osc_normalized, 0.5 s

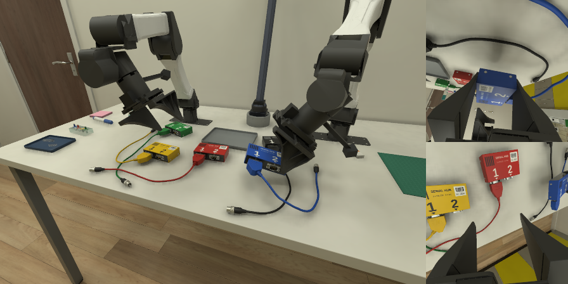R 414 -176 937, -7 46 -88, -6 88 47, 75. L 404 135 865, 6 -61 -79, 99 12 -2, 60. Camera 868 135 1138, -83 -34 -44, -36 93 -2

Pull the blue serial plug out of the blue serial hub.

[0.075, 0.576, 0.039, 0.544, 0.026, 0.026, -1.00, -0.044, 0.059, 0.087, -0.201, -0.019, 0.005, -0.32]
